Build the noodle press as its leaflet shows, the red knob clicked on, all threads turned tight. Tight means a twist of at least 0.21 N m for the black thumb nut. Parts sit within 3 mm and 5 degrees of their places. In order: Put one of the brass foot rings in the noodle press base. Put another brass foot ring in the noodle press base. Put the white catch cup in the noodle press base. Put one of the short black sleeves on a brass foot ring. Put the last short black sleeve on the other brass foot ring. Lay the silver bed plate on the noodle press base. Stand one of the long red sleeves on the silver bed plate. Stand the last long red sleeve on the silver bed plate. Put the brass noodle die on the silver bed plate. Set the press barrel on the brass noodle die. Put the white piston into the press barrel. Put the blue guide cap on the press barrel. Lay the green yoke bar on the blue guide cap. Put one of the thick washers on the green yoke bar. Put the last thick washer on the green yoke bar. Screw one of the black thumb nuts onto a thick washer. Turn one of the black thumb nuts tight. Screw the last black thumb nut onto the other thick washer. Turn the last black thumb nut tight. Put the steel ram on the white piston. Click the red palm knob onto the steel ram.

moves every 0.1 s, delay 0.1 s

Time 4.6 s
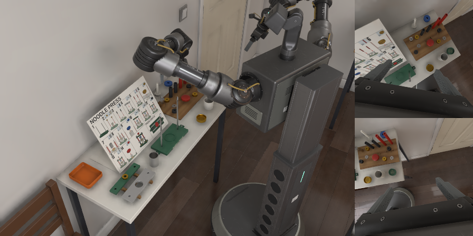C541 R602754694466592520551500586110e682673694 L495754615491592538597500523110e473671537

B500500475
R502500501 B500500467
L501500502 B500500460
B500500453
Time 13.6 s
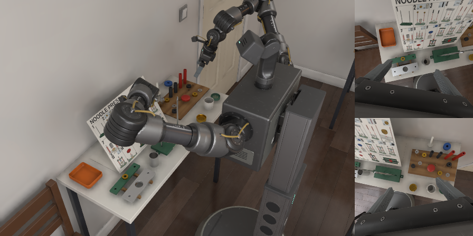C541 R525754635461592507517500598110e601674663 L453754523478592532582500557110e460671443

R501538529501497505460 L501511495498483498500
R501544532501496507460 L501511495498481498500
R501545532501495508469 L500512494498481497500
R501545532501494509500 L501512494498480497500
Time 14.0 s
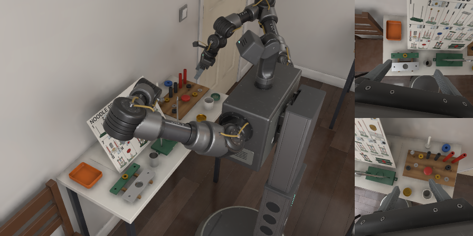C541 R525768645456590505513501599070e607688669 L453758520474593524568500574110e459670448

R501545533501494510500 L501512493498480497500e499494521
R500544533501492510500 L501512493498480497500e499495520
R500543534501490511500 L501511494498481497500
R499544533500488511500 L501512494498481497500
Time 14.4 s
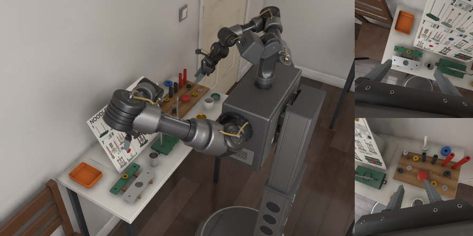C541 R525786658445584502504501600052e619706673 L453762518473595515545499589110e458669455

R499543533500487511500e514536499 L501512493498480497460e497501510
R499542531500485510500 L501513493499480496460e498503514
R500540528499484509500 L502513494499480496460e496504512
R500532521499486507500 L502513495499480496460e495505512
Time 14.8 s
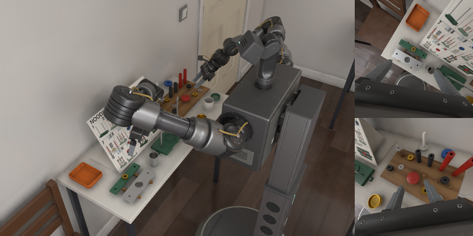C541 R525803671435576491487500599052e624719673 L453767515474597505519500598102e457670461

R500525514500490505500 L502515494500480496460
R499513506 L502515494500480496460
L502515493500481496466
R500499499500500500500 L502516493501481496500e492517500
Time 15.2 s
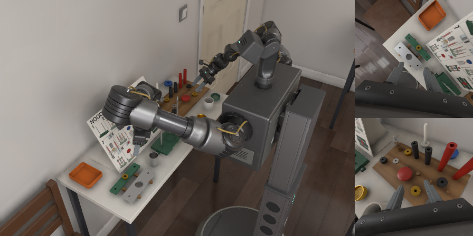C541 R525814677432571481473500596052e619724673 L454773513479598499492500600044e455673465

R499499500 L502517493501480496500e490522497
L502518494501480496500e490523496
L502520495501480496500e492519499
L503521497502480496500
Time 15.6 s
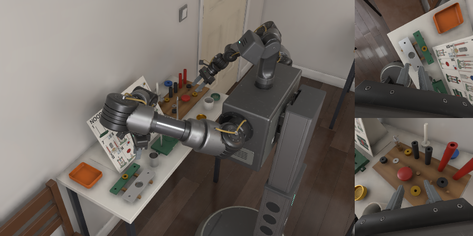C541 R524814677432571481473500596052e619724673 L455779511486599495466500594025e451680464

L504522497502480497500
R501500500 L504525497502481497500
L504528496503481497500e492528493
L504531495504481496500e492536488
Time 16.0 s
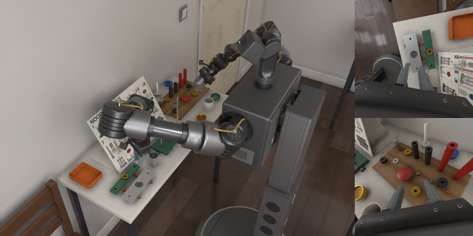C541 R525814677432571481473500596052e619724673 L456790509493600494439500580025e448690463

L505535494504480496500
L505539493503481497500
L504542493503482498500e495539488
L504538495503486498500e497540487
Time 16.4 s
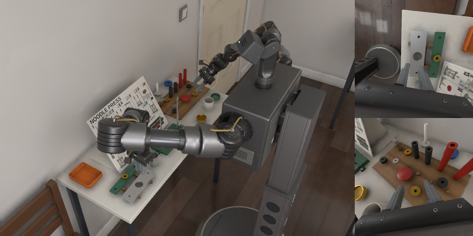C541 R524814677432571481473500596052e619724673 L458804507498600497421500561025e445705459

L502530497503490499500
L501517498
hold
L500500500500500500500
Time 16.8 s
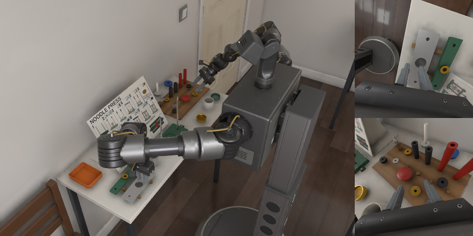C541 R524814677433571481473500596052e619724673 L459814506500600500414500551025e445713456

hold
hold
hold
hold
